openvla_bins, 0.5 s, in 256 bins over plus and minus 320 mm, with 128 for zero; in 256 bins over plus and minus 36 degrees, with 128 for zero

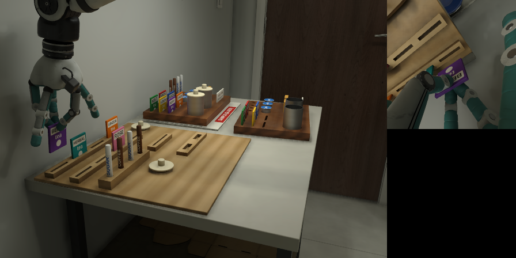R -298 -12 794, -16 91 37, -93 -27 26, 3, tips 0 -9 146, 97 -31 141, 6 7 148, -6 7 147, -97 -31 141. Base. Camera 1174, 1 -95 -33

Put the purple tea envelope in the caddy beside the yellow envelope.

163 95 138 126 128 123 0 128 128 128 128 128 128 128 128 128 128 128 128 130 129 129 128 128 128
